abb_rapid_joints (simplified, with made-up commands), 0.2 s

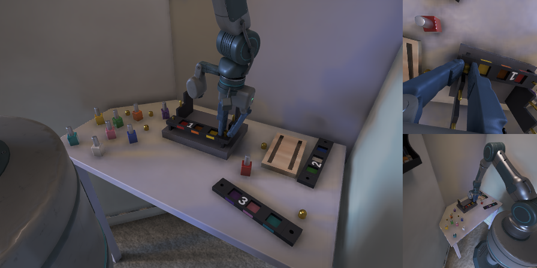R joints 21 56 100 11 26 -26, 545 -173 74, 0 8 -100, 8 99 8, 14. Torso joints 293. Camera 7 -354 475, 73 35 -59, 42 -91 -1
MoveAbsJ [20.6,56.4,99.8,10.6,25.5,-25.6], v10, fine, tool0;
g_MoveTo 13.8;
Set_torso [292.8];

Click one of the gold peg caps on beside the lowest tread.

MoveAbsJ [20.6,56.3,99.9,10.8,25.6,-25.8], v10, fine, tool0;
g_MoveTo 0.0;
